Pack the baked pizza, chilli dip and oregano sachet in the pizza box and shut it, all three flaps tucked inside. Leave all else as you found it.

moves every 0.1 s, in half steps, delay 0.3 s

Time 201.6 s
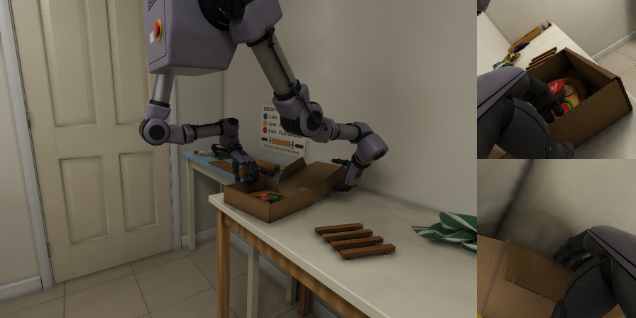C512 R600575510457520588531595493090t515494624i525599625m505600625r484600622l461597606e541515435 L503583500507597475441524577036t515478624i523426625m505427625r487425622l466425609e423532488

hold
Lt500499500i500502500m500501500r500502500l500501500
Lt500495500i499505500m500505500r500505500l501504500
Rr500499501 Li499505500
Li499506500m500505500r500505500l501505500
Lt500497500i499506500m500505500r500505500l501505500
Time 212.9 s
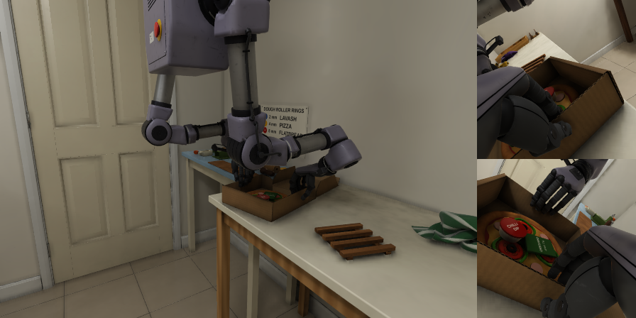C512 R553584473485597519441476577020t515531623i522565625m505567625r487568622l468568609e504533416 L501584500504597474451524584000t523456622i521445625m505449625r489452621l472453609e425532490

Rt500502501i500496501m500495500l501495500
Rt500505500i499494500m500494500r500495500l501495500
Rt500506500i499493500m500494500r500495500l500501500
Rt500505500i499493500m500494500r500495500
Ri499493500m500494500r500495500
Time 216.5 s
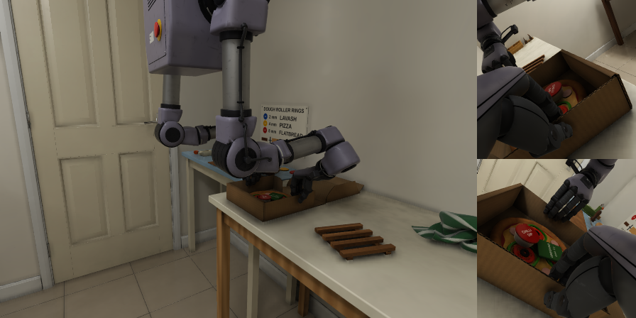C512 R549583462488597521453476585013t515533624i522561625m505561625r488562621l468564609e496535403 L509584504502597474458524587000t523457623i521446625m505448626r489450622l471450610e435534495

R502502501 Lt501465478r501509495l502505498
R504512501497500493500 Ll503505498
R509524501497500486500 Ll503505498
R508530503496500485500 Ll503505498
R506530502493500488500 Ll503505498
R505526503494500491500 Ll503505498
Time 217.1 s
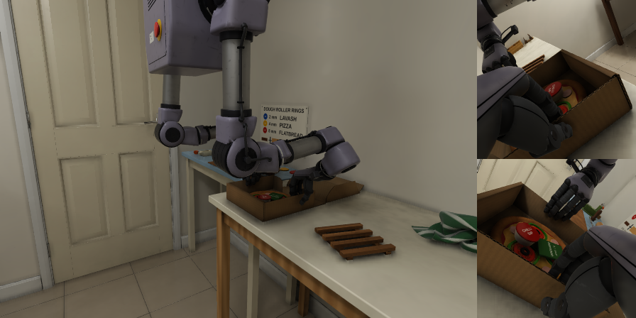C512 R550585462491598519453479585021t515529624i522565625m505565625r488566621l468566609e495535404 L509584504502597474458524588000t522457623i521446625m505448626r489450622l471450610e435534495

R502520504496500495500 Ll503505498
R498512506 Li498519490l503505498
R496504509 Ll503505498
R495500511 Ll503505498
R495500511 Ll503505498
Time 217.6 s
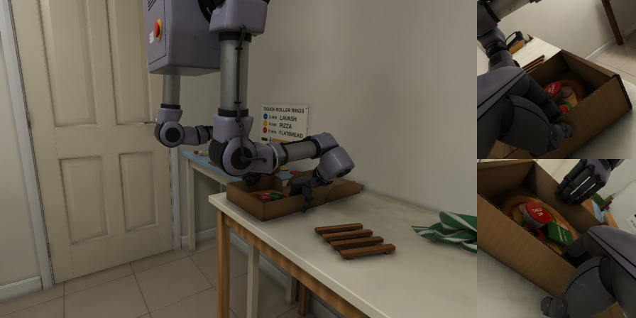C512 R551592463499599516451486586021t515529624i522565625m505565625r488566621l468566609e494535407 L509584504502597474458524588000t522457623i521446625m505448626r489450622l471450610e435534495

R495500511 Ll503505498
R496500509i500503501 Ll503505498
Ll503505498
R499496502t500498500i501506501m500502500r500501500l500502500 Lt502465478l503505498
R502486497t500495500i501510500m500505500r500505500l499505500 Ll503505498
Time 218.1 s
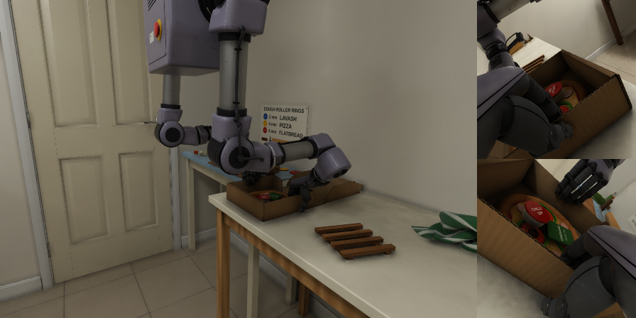C512 R550592465499599515451486586020t515529624i522563625m505565625r488566621l468566609e493534410 L509584504502597474458524588000t522458623i521446625m505448626r489450622l471450610e435534495

R504472493502500501500t500491500i501514500m500509500r499508500l498509500 Li498519491l503505498
R504450493505500503500t500492500i501511500r499508500 Ll503505498
R508434496507500504500i500503500 Ll503505498
R515430503508500503500r500502500 Ll503505498
R528438512509500501500i500497500 Ll504505498
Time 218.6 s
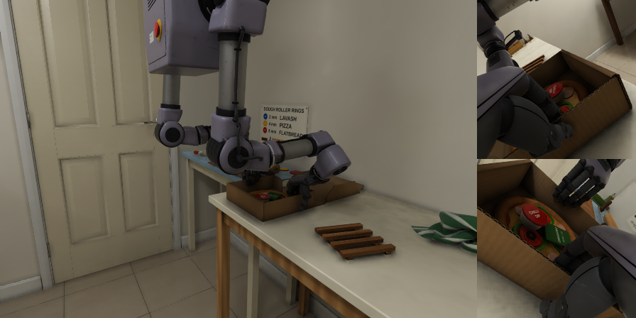C512 R550588464498599516451485586035t515523624i523574625m505571625r487572621l467572609e492535408 L509584504502597474458524588000t523457623i521446625m505448626r489450622l471450610e435534495

R547456527509498497500 Ll504505498
R565474539509498494500 Ll504505498
R579488551508500488500 Ll504505498
R587496557507502486500 Ll504505498
R589500558507500486500 Ll504505498
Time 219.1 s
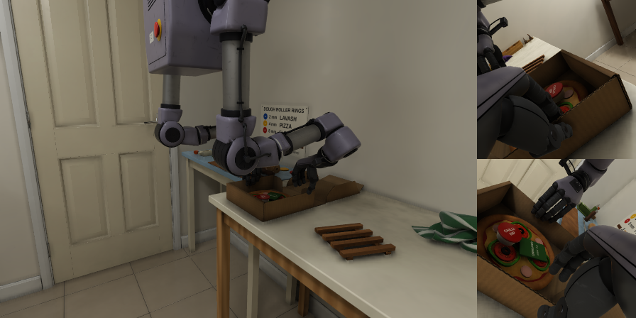C512 R557573468498597523451479584040t515519624i523574625m505574625r487575621l466575609e501535409 L508584504502597474458524588000t523457623i521446625m505448626r489450622l471450610e435534495

R592500560507500486500 Ll504505498
R591500559507500486500 Ll504505498
R591500559507502486500 Li499518491l504505498
R592500557507502483500 Ll504505498
R585498553506502485500 Ll504505498
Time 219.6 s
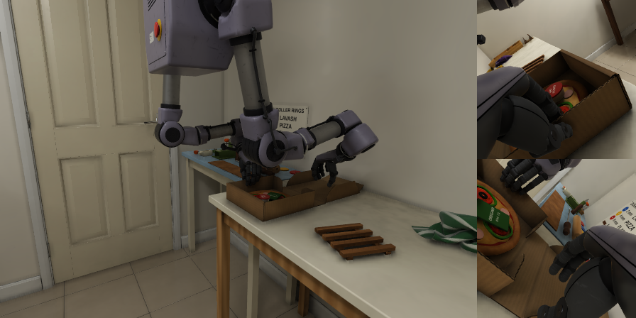C512 R580573482509595529448479583040t515519624i523574625m505574625r487575621l466575609e520530420 L509584504502597474458524588000t523457623i521446625m505448626r489450622l471450610e435534495

R554498534504500491500 Ll504505498
Ll504505498
R502502501 Ll504505498
Lr501510495l504505498
Ll504505498
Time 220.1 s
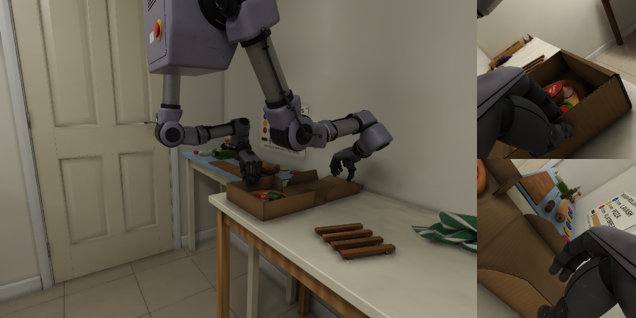C512 R599572494518592534447480582040t515519624i523574625m505574625r487575621l466575609e534523427 L509584504502597474458524588000t523457623i521446625m505448626r489450622l471450610e435534495

Ll504505498
Ll504505498
R502512508499502502500t500503500i500497500m500497500r500497500l501497500 Ll504505498
R503536521496506507500t500505500i500495500m500495500r500495500l501496500 Ll505505498
R504550527496508509500l501496500 Ll505505498
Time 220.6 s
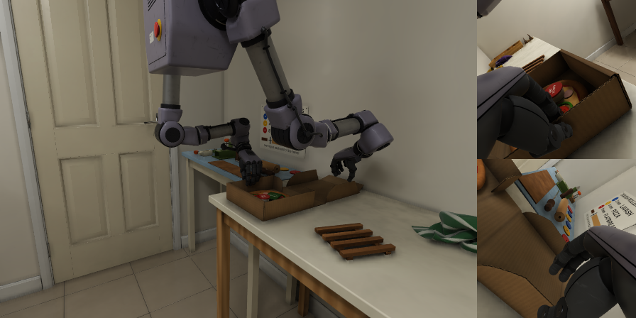C512 R599572494518592534447481582040t515519624i523574625m505574625r487575621l466575609e534523427 L509584504502597474458524588000t523457623i521446625m505448626r489450622l471450610e435534495

R504550522497508508500t501509498i500495499m500498499 Ll505505498
R504544512497506505500t500499500i500499500m500499500 Lr501510494l505505498
R503544507498504503500t500503500i500498500m500499500 Lt502465479l505504498
R503532502499502502500t501511498i500494499m500496500 Ll505505498
Rt500501500i500499500m500499500 Ll505505498
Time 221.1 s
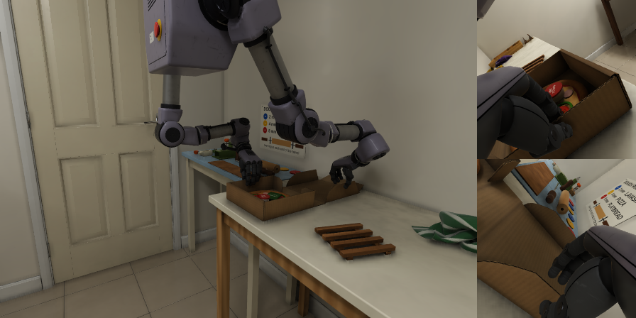C512 R600582498515594530452480585027t515526623i522568625m505569625r487570621l467571609e537519431 L509584504502597474458524588000t523457623i521446625m505448626r489450622l471450610e435534495

Rt500496500i500503500m500501500 Lr501509495l505505498
R500500500t499492502 Li499517492l505505498
Rt499501501i500497500m500497500r500497500l501497500 Ll505505498
Rt500503500i500496500r500496500l501495500 Ll505505498
Rt500505500m500496500r500496500l501495500 Ll505505498
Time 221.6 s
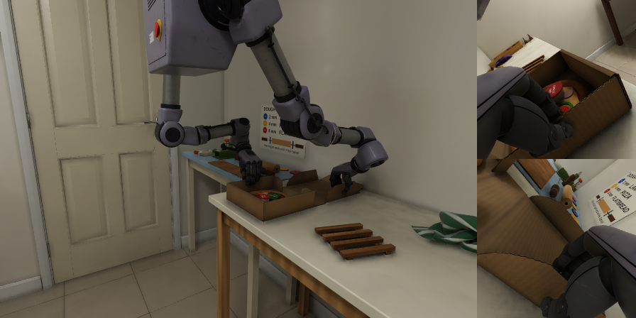C512 R600588498514595529453480586028t515526624i522569625m505569625r487570621l467570609e541517432 L509584504502597474458524588000t523457623i521446625m505448626r489450621l471450610e435534495

Rt500504500i500496500m500496500r500496500l501495500 Ll505505498
Rm500496500r500496500l501495500 Ll505505498
Rt500503500i500496500m500495500r500496500l501495500 Ll505505498
Rt500504500i500496500m500495500r500496500l501495500 Ll505505498
Rt500504500i500496500m500495500r500496500l501494500 Ll505505497
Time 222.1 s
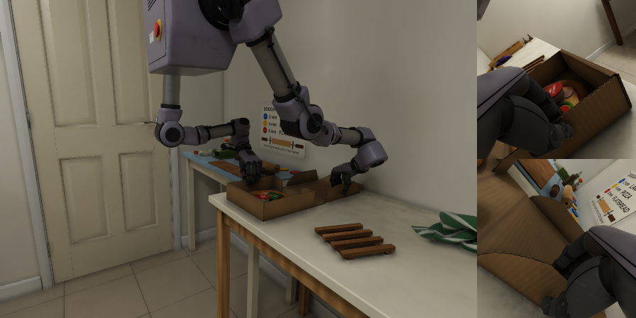C512 R600588498514595529453480586016t515531624i522563625m505563625r488564621l469563609e541517432 L509584504502597474458524588000t523457623i521446625m505448626r489450621l471450610e435534495

Rt500504500i500496500m500495500r500496500l500500499 Ll505505497
Rt500504500i500496500m500495500r500495500l500501500 Ll505505498
Rt500499500i500496500m500495500r500495500 Ll505505498
Rt500499500i500496500m500495500r500495500 Ll506506498
Ri500495500r500501500 Ll506505498
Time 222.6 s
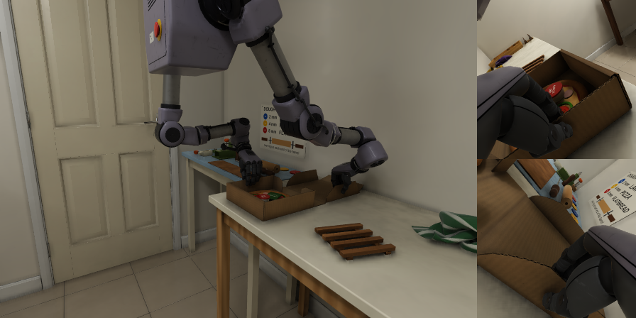C512 R600588498514595529453480586006t515535625i521557625m505555625r488558621l469560609e541517432 L509584504502597474458524588000t523457623i521446625m505448626r489450621l471450609e435534495

Rt501503500i500499500m500500499r500499500l500499500 Lr501510494l506505498
Rt502519494i499493497m500497498r500497499l500498499 Ll506505497
Rt505534484i499486492m500492495r500496498l500497499 Ll506505497
Rt506542475i499481489m500488493r501494497l500497499 Lr501509495l506505497
Rt507540477i499484491m500488493r501493497l500498500 Ll506505498
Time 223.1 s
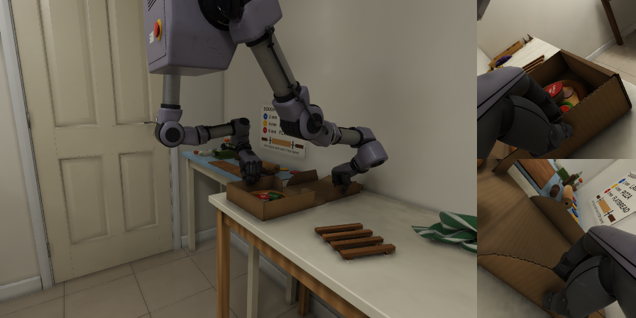C512 R600588498514595529453480586003t515534625i521552625m505552625r488556622l469560610e541517432 L509584504502597474458524588000t523457623i521446625m505448626r489450621l471451610e435534495

R497488501501500498500i499483491m500487493r500494498 Ll506505498
R491470496506496492500l500497499 L505498503l506505498
R483456489509494487500l500497499 L505498503500498500500l506505498
R478454483509492487500l500497499 L505500503l506505498
R475454480509492487500r500495498l499499500 L503500502500498500500l506505498
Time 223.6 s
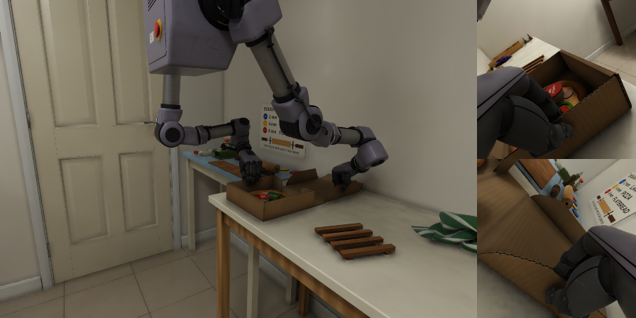C512 R600585498516594531452481585000t514539623i521550623m505552625r489555621l469559609e538519431 L509584504501597474458524588000t523457623i521446625m505449626r489450621l472451610e435534495

R473456482512492486500 L505498503501498498500l506504498
R470458480512492486500 L504498505l506504498
R469460479512492486500i498481490 L505498503500498500500l506504498
R467462478512492486500 Ll506504498
R465466476512492486500 L503498502500498500500l506504498
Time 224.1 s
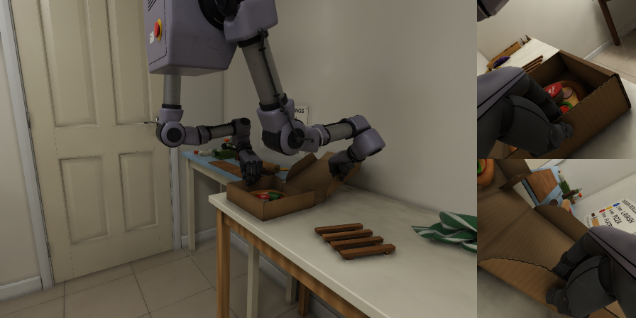C512 R595573494527587540443481580000t513539623i521551624m505551625r489553621l470557609e526527424 L509584505501597475460524589000t523457623i521446625m505449626r489450621l472451610e436535496

R462468474512492486500 L505498503l506504498
R459470475512492486500 L505498503500498500500l506504498
R459472475512494486500t510537478i498479488 L503498502i499516492l506504498
R457476474512496486500 L503498502498500499500l506504498
R456478473512498486500 L505498503l506504498
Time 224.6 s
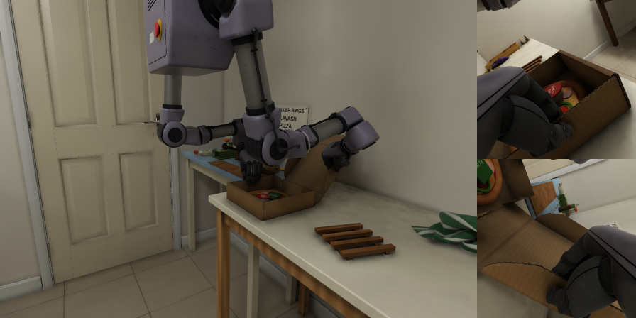C512 R587564489535579550436481575000t513540623i521551624m505551625r489553621l470557609e516531418 L509584506501597475461524589000t523457623i521446625m505449626r489450621l472451610e437535496

R453482473512498486500 L504498505500498500500l506504498
R451484472511498483500 L505498503500498500500t501465479l506504498
R451488472511500483500 L503498502m500512493l506504498
R461492479511500488500 L503498502500498500500i499516493l506504498
R479496488506500494500 Ll506504498
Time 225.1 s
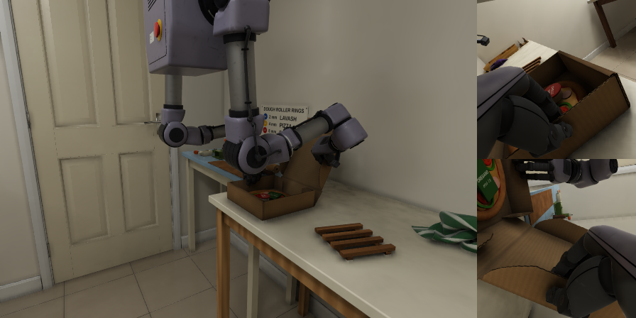C512 R576557482546566559431484571000t514540623i521552625m505551625r489553621l470557609e499535407 L509584506500597474463524590000t523457623i521446625m505449626r489451621l472452609e438535498

Li499517493l506504498
Ll506504498
Ll506504498
Ll506504498
Rt509536479i498478487m500487493 Lt500481492i499509497m500506497r500504498l503502499
